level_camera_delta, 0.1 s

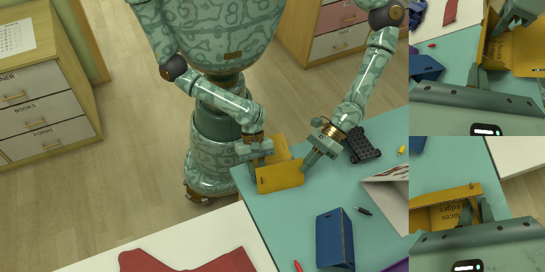R 106 918 521, 10 82 -57, -97 -4 -23, 20. L 244 882 527, -62 60 -50, -19 50 84, 1. Base. Camera 1676, -6 80 60, 100 7 0

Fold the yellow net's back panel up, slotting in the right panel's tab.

R495489518505500499501 L500500500500500500499 B500500500
